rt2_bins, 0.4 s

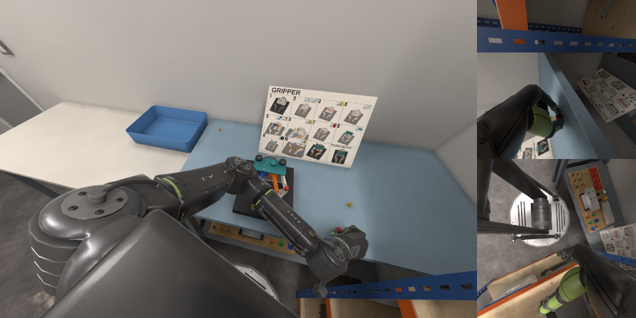R 1 -253 755, -43 -49 -76, 48 59 -65, 96, tips 15 -12 123, 21 106 124, 4 106 125, -13 107 122, -28 104 102. L 404 -152 862, 71 20 -67, -29 96 -1, 1, tips 15 -34 124, 16 -58 125, 6 -44 68, -10 -41 60, -21 -41 54. Base. Head 33 49. Camera 85 41 1424, 55 36 -76, 55 -84 0

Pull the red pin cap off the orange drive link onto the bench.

0 128 128 128 128 128 128 0 128 128 128 128 128 128 128 128 128 128 128 128 128 128 128 128 128 128 128 128 128 232 128 133 128 127 123 128 128 128 127 128 128 128 128 128 128 128 128 128 128 128
